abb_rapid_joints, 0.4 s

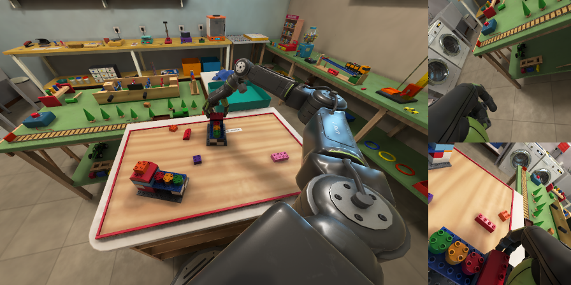R joints 86 64 -79 72 113 -71 -51, 539 -386 103, 1 0 -100, 58 82 0, 61, tips 14 9 124, 23 85 125, 5 85 125, -10 43 56, -22 41 51. L joints -38 131 22 95 96 -39 46, 549 374 130, -4 -1 -100, -99 -16 4, 33, tips 15 -14 110, 15 -80 111, 6 -44 74, -10 -41 66, -22 -40 59. Torso joints 317. Base. Head -36 45. Camera 88 -48 488, 57 -41 -71, -58 -81 0
T_ROB_R: MoveAbsJ [85.8,64.2,-78.6,72.0,113.4,-71.2,-50.5], vmax, fine, tool0;
T_ROB_R: g_MoveTo 60.7;
T_ROB_R: Set_thumb [13.7,8.8,123.9];
T_ROB_R: Set_index [22.7,84.5,125.3];
T_ROB_R: Set_middle [5.4,84.6,124.8];
T_ROB_R: Set_ring [-9.7,42.9,55.6];
T_ROB_R: Set_little [-21.9,41.5,50.9];
T_ROB_L: MoveAbsJ [-37.7,131.5,22.1,95.2,96.0,-39.0,46.0], vmax, fine, tool0;
T_ROB_L: g_MoveTo 33.3;
T_ROB_L: Set_thumb [15.3,-13.7,109.8];
T_ROB_L: Set_index [15.4,-80.3,110.8];
T_ROB_L: Set_middle [6.4,-43.8,73.8];
T_ROB_L: Set_ring [-9.7,-40.6,65.7];
T_ROB_L: Set_little [-21.6,-39.6,59.1];
Set_torso [317.0];
Set_base [0.0,0.0,0.0];
Set_head [-35.7,45.1];

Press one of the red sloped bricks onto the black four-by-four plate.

T_ROB_R: MoveAbsJ [92.7,65.4,-82.6,77.5,109.5,-68.6,-35.9], vmax, fine, tool0;
T_ROB_R: g_MoveTo 87.5;
T_ROB_R: Set_thumb [14.5,-4.0,124.0];
T_ROB_R: Set_index [23.1,97.1,125.5];
T_ROB_R: Set_middle [6.4,96.9,124.9];
T_ROB_R: Set_ring [-9.7,41.1,60.9];
T_ROB_R: Set_little [-21.4,40.0,55.7];
T_ROB_L: MoveAbsJ [-37.1,131.7,21.6,95.3,96.5,-38.9,45.7], vmax, fine, tool0;
T_ROB_L: g_MoveTo 33.7;
T_ROB_L: Set_thumb [15.2,-13.3,110.1];
T_ROB_L: Set_index [15.5,-80.8,110.5];
T_ROB_L: Set_middle [6.4,-43.8,73.9];
T_ROB_L: Set_ring [-9.7,-40.6,65.2];
T_ROB_L: Set_little [-21.4,-39.6,59.2];
Set_torso [315.0];
Set_base [0.0,-0.1,0.0];
